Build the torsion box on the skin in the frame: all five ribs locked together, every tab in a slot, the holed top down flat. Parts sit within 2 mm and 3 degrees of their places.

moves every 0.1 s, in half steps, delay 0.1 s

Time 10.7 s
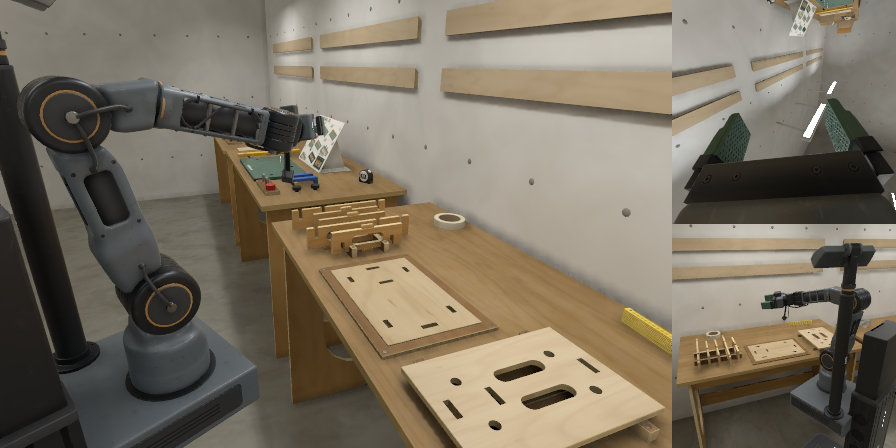C521 R481536496513512598402514511094e412517392

hold
B500500503
B500500510
B500500520
B500500530
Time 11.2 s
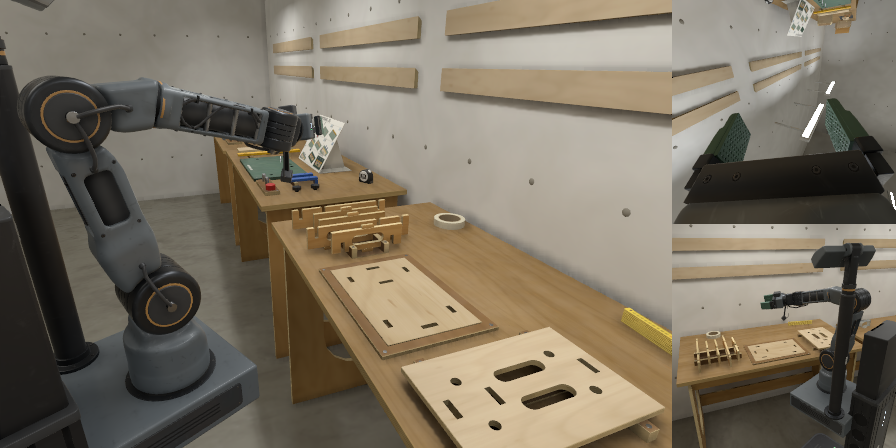C521 R479536497511512599401514509094e412517392

R498500501 B500500539
B500500548
B500500556
B500500561
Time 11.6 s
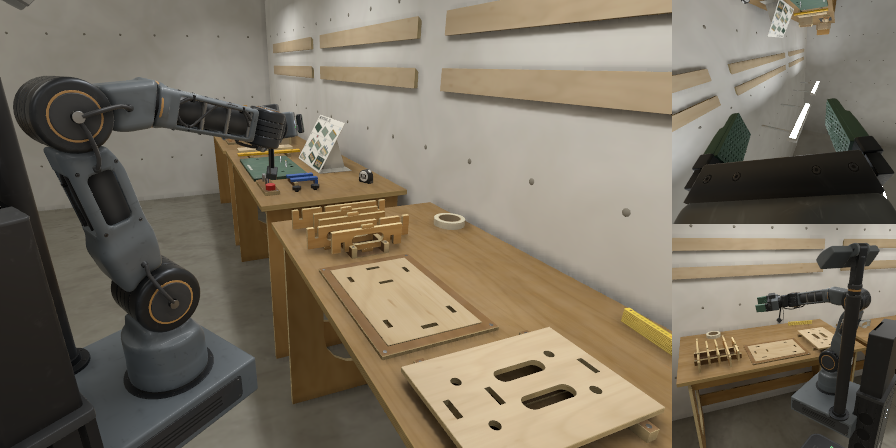C521 R465536504498512599401514497094e412517392

B500500566
B500500572
R498500501 B500500576
B500500579
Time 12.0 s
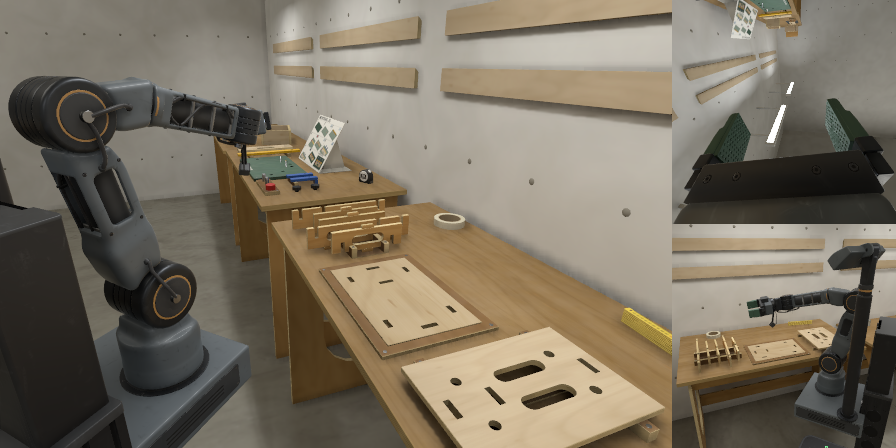C521 R441536512478512597404514476094e412517391

B500500580
B500500580
B500500579
B500500577
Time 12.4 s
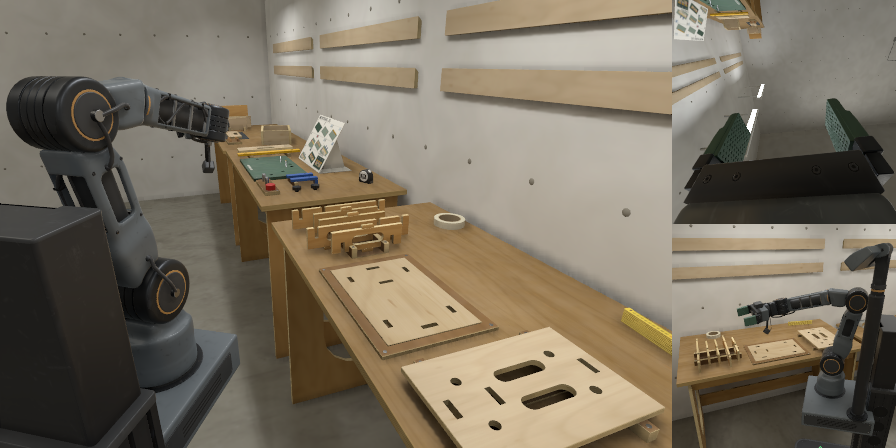C521 R412536515455512588412514454094e413517390

B500500572
B500500568
B500500562
B500500555
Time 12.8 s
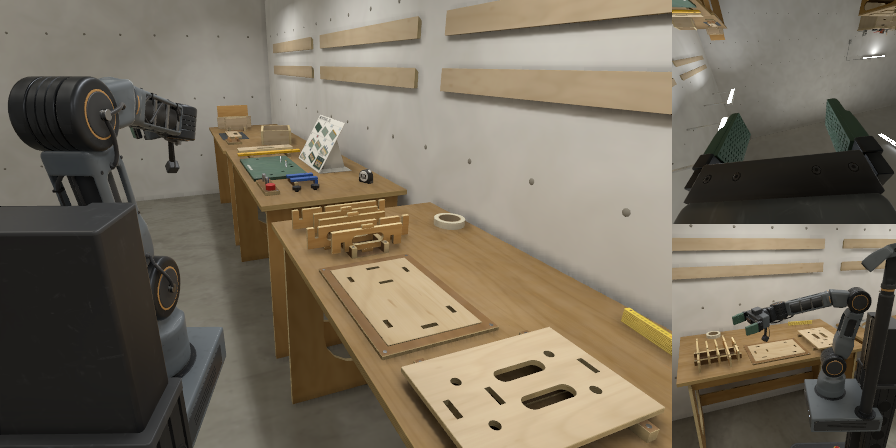C521 R386536511437512577425514436094e414517390

R502500499 B500500547
B500500539
B500500530
R501500502 B500500520
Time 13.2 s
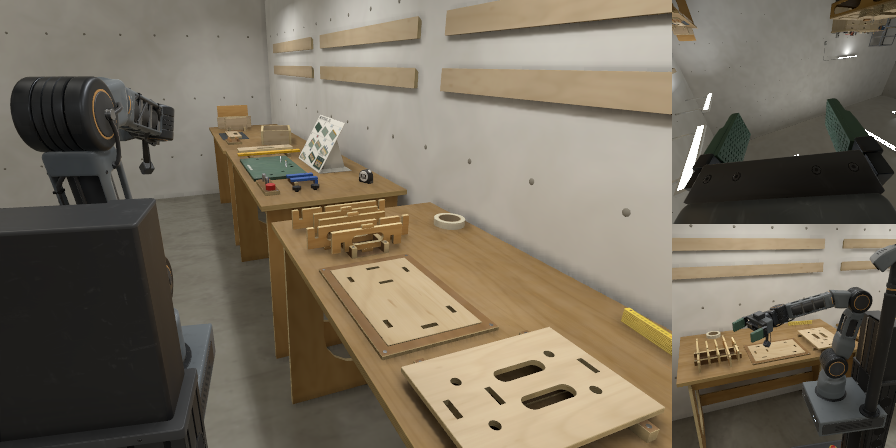C521 R371536506428512568433514427094e415517390

B500500510
R503500501 B501500500
B504500490
R501500502 B509500479
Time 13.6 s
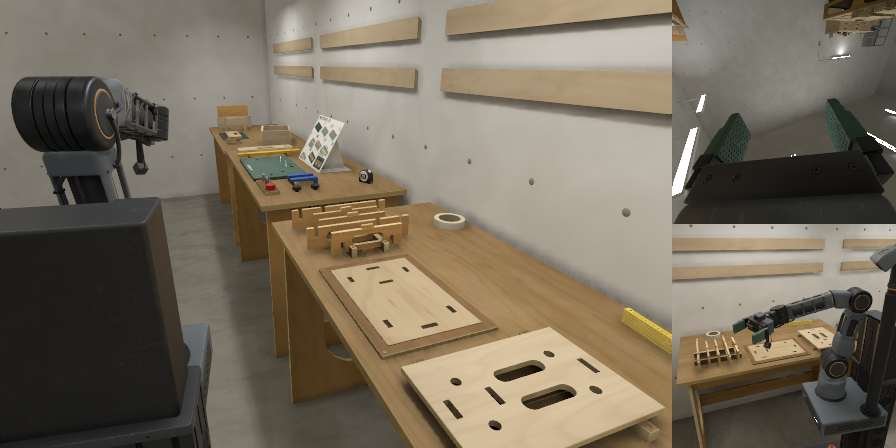C521 R368536505425512565436514424094e415517390

B514500467
B519499457
R501500502 B522499449
B526499443
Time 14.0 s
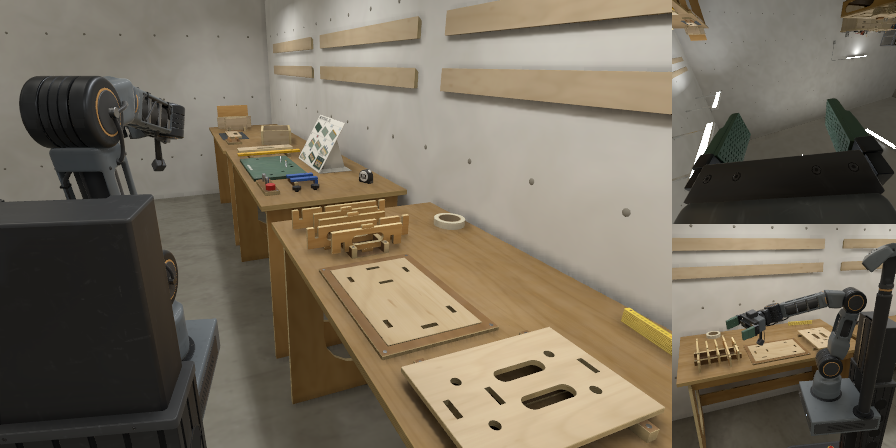C521 R379536517433512573428514432094e414517396

R503500501 B529498436
B531498429
B533498426
B535497424
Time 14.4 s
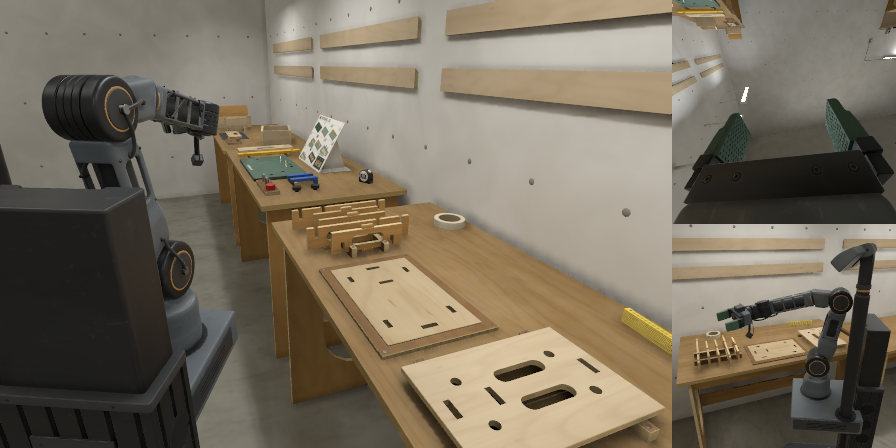C521 R403536534449512585416514448094e412517409

B535497421
B534497423
B534497426
B533497429
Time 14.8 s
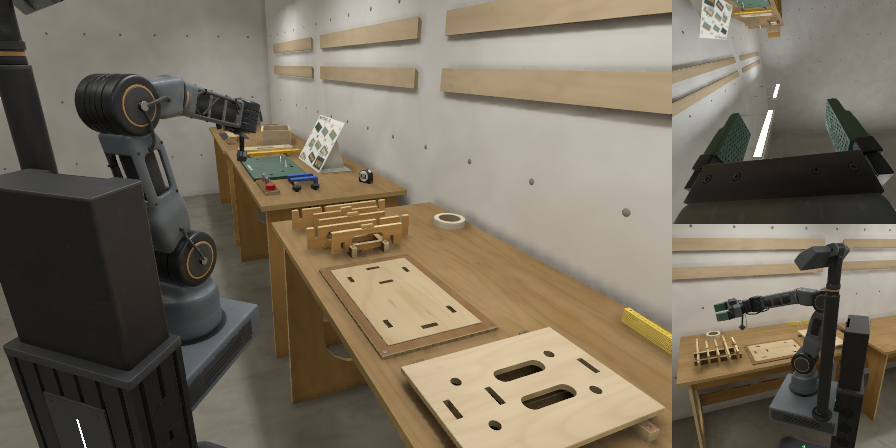C521 R432536547468512594407514467094e414517424

B531498434
B528498439
B525498445
B521499452
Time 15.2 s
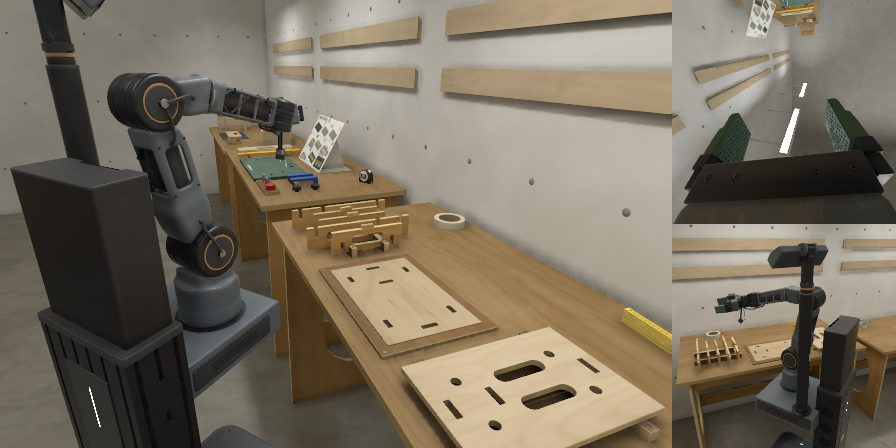C521 R465536555491513599402514489094e419517437

B517499463
B513499473
R497500499 B508499482
R498500501 B503499492
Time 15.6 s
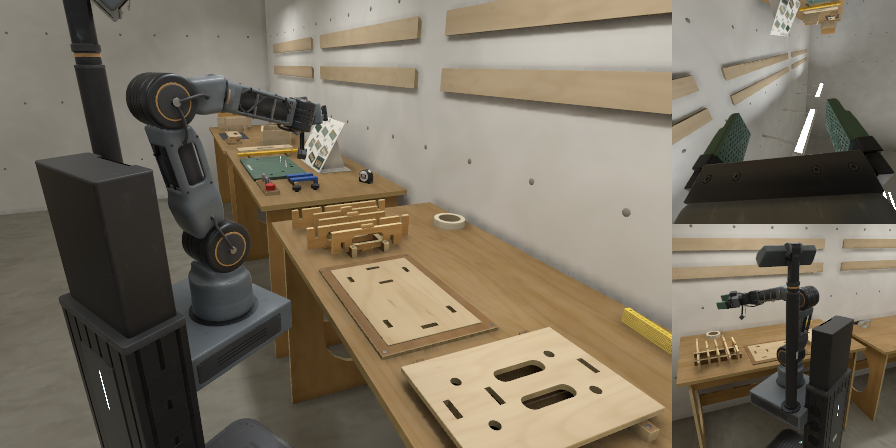C521 R481536556501512599401514499094e424517445

hold
hold
hold
R508512502492496493500 B500500500
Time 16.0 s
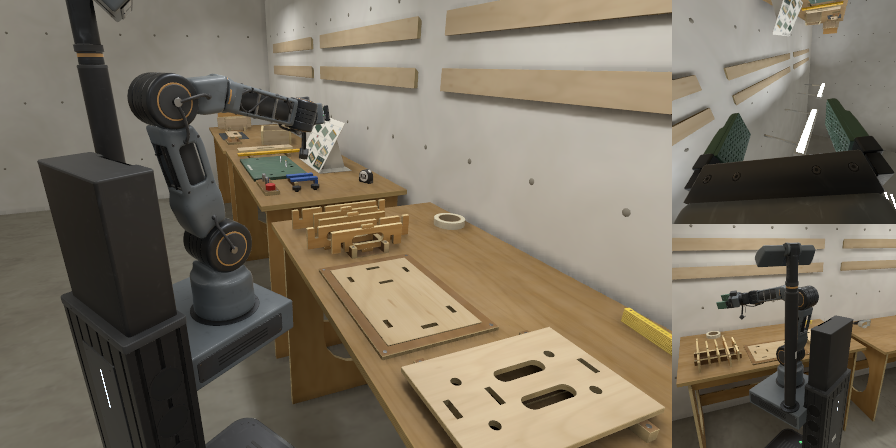C521 R482536556502512599401514500094e424517445

R516526505484492484500
R521536509479488478500
R520540507475486475500
R522540506475486475500
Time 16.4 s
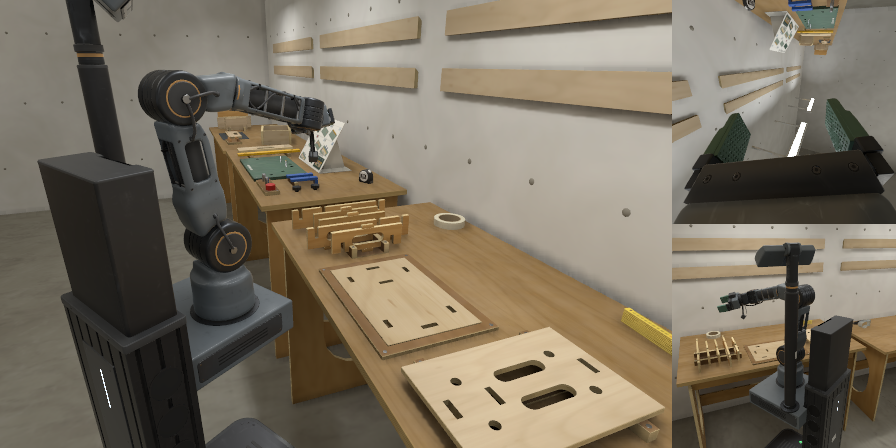C521 R485542557497525597404526491094e427516449

R523540505478486476500
R522540506477484474500
R522540506477484474500
R522542506478484476500
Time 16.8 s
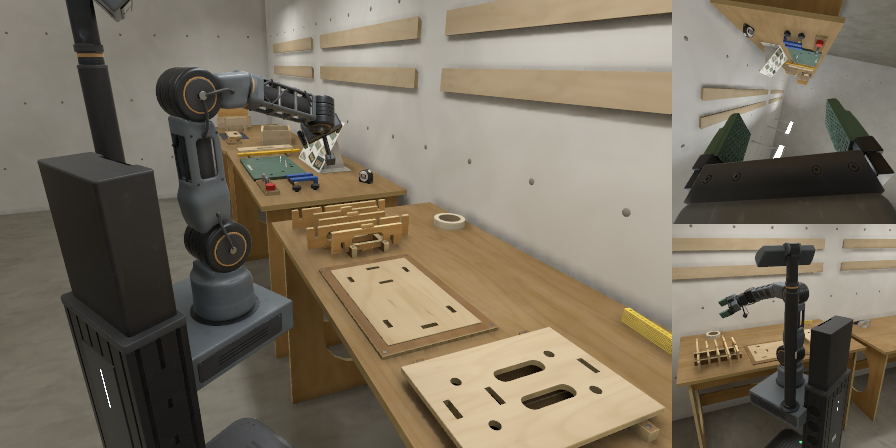C521 R490551558493543590413541474094e433515455

R521542505476484477500
R521542505476484477500
R521542505478482476494
R521542505478482476500
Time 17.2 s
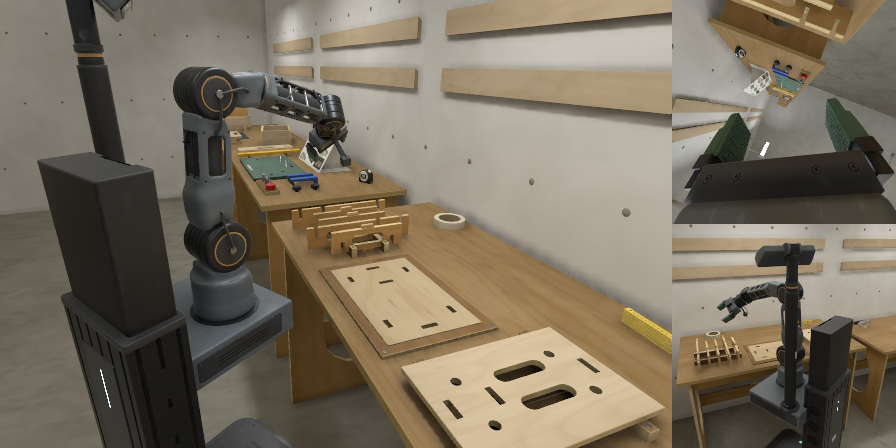C521 R495560559492560580425550456094e439514461

R521540505478482476487
R520540503479482478500
R520542503479480478485
R520542503479480478500
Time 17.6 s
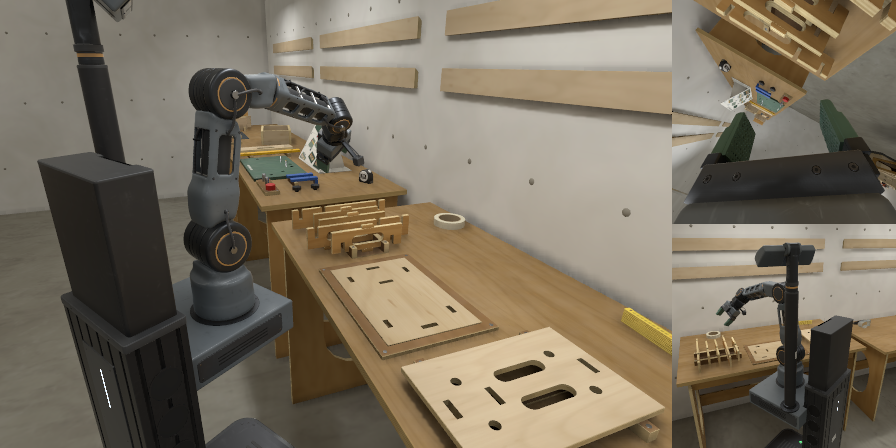C521 R499569560494574568443553437077e445515467

R518542504479480478493
R518542504480480477500
R520542503480480477493
R520542503479478478500
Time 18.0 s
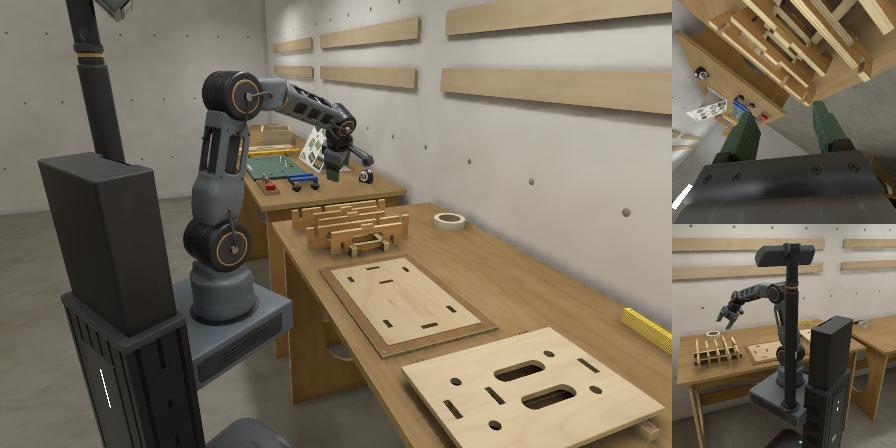C521 R504579561498584554463550422062e449517473

R518542504479478478494
R519542501479478478500
R519542501479478478493
R517542502480478479500
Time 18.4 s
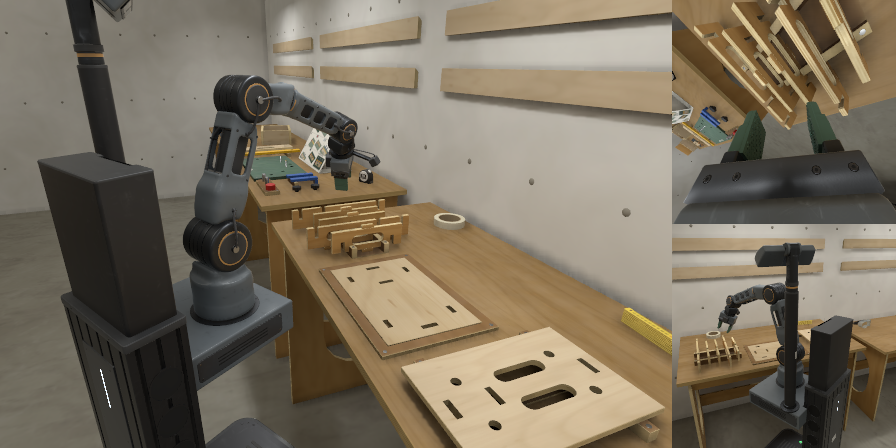C521 R507587562505591542483542411053e453519479

R517542502480478479494
R517542502480476479500
R517542502480476479500
R517542502480476479500
